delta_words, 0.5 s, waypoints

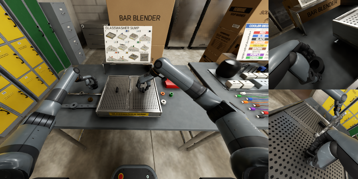R 65 458 461, 0 100 1, -100 0 2, 19, tips 17 29 124, 25 63 125, 6 65 125, -13 40 66. L -356 534 583, 32 95 -6, -19 1 -98, 50, tips 16 -13 123, 27 -79 125, 6 -79 125, -14 -43 56. Base. Head 0 45. Camera 554, 0 71 71, 100 0 0

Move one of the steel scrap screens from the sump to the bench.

R near 1 close 19t500507499i499492499m500491499r500500500 L right 0 open 16t500508500i501491500m500491500r500502504 B500500500 E501500
